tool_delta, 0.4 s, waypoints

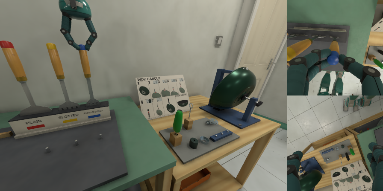R 296 -172 129, 0 100 -1, -100 0 0, 126, tips 0 -75 146, 12 74 147, -12 74 147. L -229 -49 403, -2 100 0, 93 2 37, 12, tips 0 13 144, 12 -15 145, -12 -16 146. Base. Camera 281, 0 35 94, 100 0 0

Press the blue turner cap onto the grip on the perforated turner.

R500500498499499500500i500500500m500500500 L501500496500499500489t500474486i500521491m500522491 B500500500
